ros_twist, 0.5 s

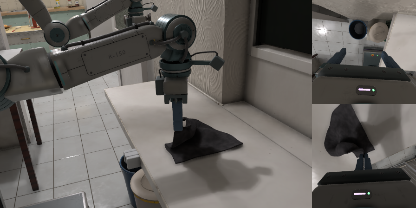R 496 -455 888, 0 -1 -100, -42 -91 1, 3. L 600 239 952, 0 0 -100, 0 -100 0, 110. Camera 276 -995 1185, 28 88 -39, 94 -32 -6

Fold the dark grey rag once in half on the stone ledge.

right_twist: {linear: {x: -0.068, y: -0.031, z: -0.077}, angular: {x: 0.03, y: 0.00, z: -0.35}}
right_gripper: {position: 0.005}
left_twist: {linear: {x: 0.000, y: 0.000, z: 0.000}, angular: {x: 0.00, y: 0.00, z: 0.00}}
left_gripper: {position: 0.110}
